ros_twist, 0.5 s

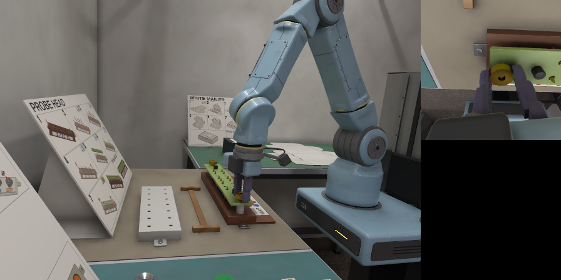R 450 121 70, -1 0 -100, 25 -97 -1, 26. Base. Camera 680 713 306, -22 -96 -17, -97 22 7

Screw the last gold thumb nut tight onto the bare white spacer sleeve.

twist: {linear: {x: 0.025, y: -0.007, z: -0.001}, angular: {x: -0.03, y: -0.02, z: -2.21}}
gripper: {position: 0.000}
cmd_vel: {linear: {x: 0.000, y: 0.000}, angular: {z: 0.000}}
